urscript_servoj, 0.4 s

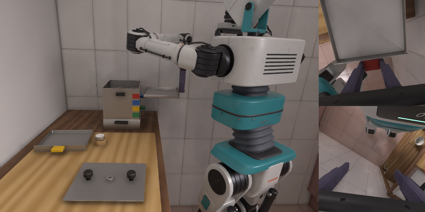R joints 111 25 -61 111 -55 115 -81, 291 -92 391, 0 0 -100, 0 100 0, 128. L joints 101 32 -90 110 -78 93 140, 395 98 213, -1 0 -100, 88 -48 -1, 43. Torso joints 395. Base. Camera -525 716 460, 84 -44 -30, -46 -89 4
servoj([1.9386, 0.4428, -1.0691, 1.9416, -0.9678, 2.0116, -1.4167]) # right
rq_move(0) # right
servoj([1.7706, 0.5585, -1.5643, 1.9196, -1.3595, 1.6175, 2.4401]) # left
rq_move(169) # left
set_torso([0.395])
set_base([0.000, 0.000, 0.0000])

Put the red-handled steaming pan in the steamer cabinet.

servoj([1.9374, 0.4439, -1.0686, 1.9418, -0.9673, 2.0110, -1.4174]) # right
servoj([1.7521, 0.5105, -1.5797, 1.8113, -1.3965, 1.6126, 2.3680]) # left
rq_move(188) # left
set_base([0.000, 0.000, -0.0004])
